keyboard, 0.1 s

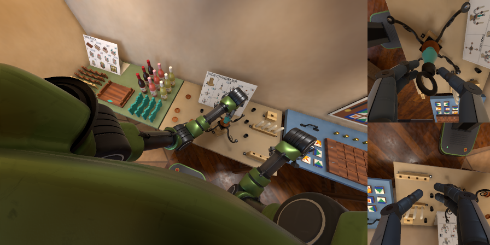R 509 687 128, -3 100 1, -98 -3 18, 22, tips 0 -20 146, 12 19 146, -12 19 146. L 318 721 402, 6 99 -9, 59 4 81, 38, tips 0 28 145, 12 -27 146, -12 -27 146. Base. Camera 1828, 0 91 42, 100 0 0

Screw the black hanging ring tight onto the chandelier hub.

L> q10
